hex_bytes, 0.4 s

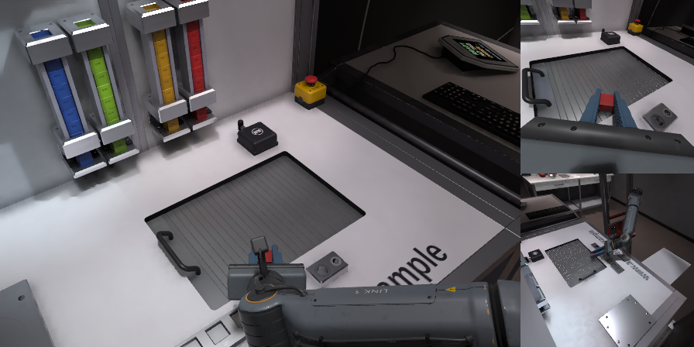R 6 697 561, -2 52 86, 100 1 1, 29. Camera 728, 0 66 75, 100 0 0

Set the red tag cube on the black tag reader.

BC87D88FF9447F4734FEE
